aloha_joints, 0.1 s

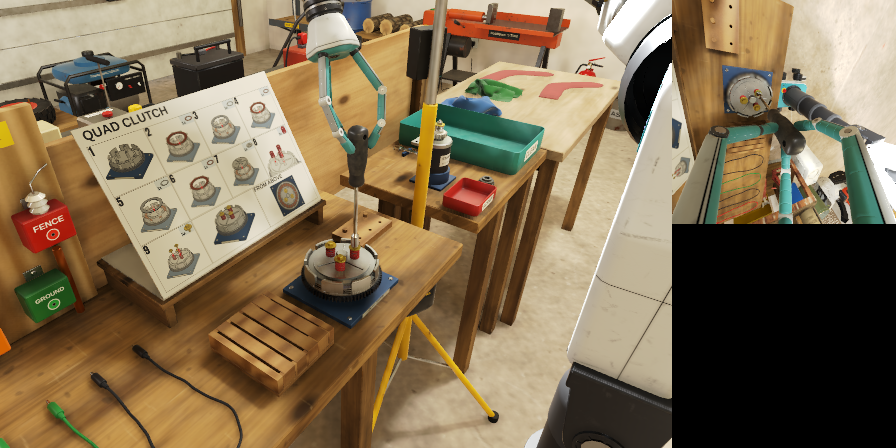R joints 113 49 -119 87 -51 95 57, 443 -200 275, -43 20 -88, -80 37 47, 27, tips 0 -16 198, 19 13 198, -17 13 199. Torso joints 435. Base. Camera 59 414 591, 48 -69 -54, -82 -57 0
[1.972, 0.851, -2.074, 1.518, -0.887, 1.657, 0.994, 0.16, 0.000, -0.016, 0.198, 0.019, 0.013, 0.198, -0.017, 0.013, 0.199, 0.435, 0.000, 0.000, 0.000]

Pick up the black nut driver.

[1.967, 0.839, -2.071, 1.511, -0.893, 1.668, 0.964, 0.16, 0.001, -0.004, 0.195, -0.029, 0.001, 0.176, 0.029, -0.005, 0.175, 0.435, 0.000, 0.000, 0.000]
